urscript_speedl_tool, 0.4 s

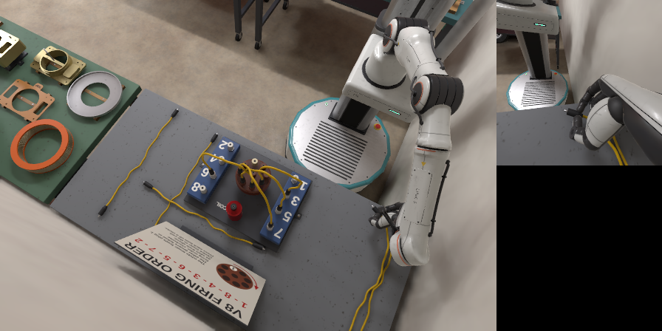R 471 1096 240, -26 93 25, 86 11 50, 2, tips 25 48 154, 27 78 156, 9 64 89, -15 61 79, -32 60 72. Base. Camera 1129, -1 93 37, 100 1 0

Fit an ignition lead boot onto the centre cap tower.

speedl(in_tool([0.200, -0.142, -0.126, 0.65, 0.63, -0.69]), a=5)
rq_move(255)
set_thumb([0.000, 0.003, -0.001])
set_index([0.000, -0.003, -0.002])
set_middle([0.000, 0.000, 0.000])
set_ring([0.000, 0.000, 0.000])
set_little([0.000, 0.000, 0.000])
set_base([0.000, 0.000, 0.000])
